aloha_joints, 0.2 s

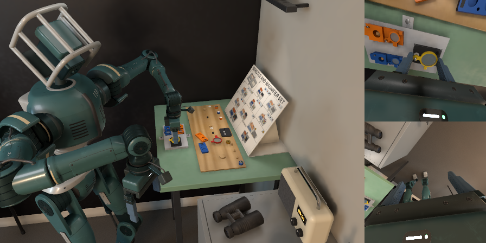R joints 111 43 -97 89 -75 98 -134, 495 -223 260, 0 0 -100, 0 -100 0, 110. L joints 90 92 -112 133 75 -75 74, 281 359 38, 0 1 -100, 51 -86 -1, 59. Torso joints 465. Base. Camera 871 -718 904, -38 75 -54, 90 43 -4
[1.572, 1.605, -1.950, 2.319, 1.305, -1.302, 1.287, 0.54, 1.934, 0.746, -1.690, 1.555, -1.307, 1.702, -2.330, 1.00, 0.465, 0.000, 0.000, 0.000]

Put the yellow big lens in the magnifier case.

[1.554, 1.595, -1.963, 2.309, 1.284, -1.277, 1.294, 0.50, 1.934, 0.746, -1.690, 1.555, -1.307, 1.702, -2.330, 1.00, 0.465, 0.000, 0.000, 0.000]
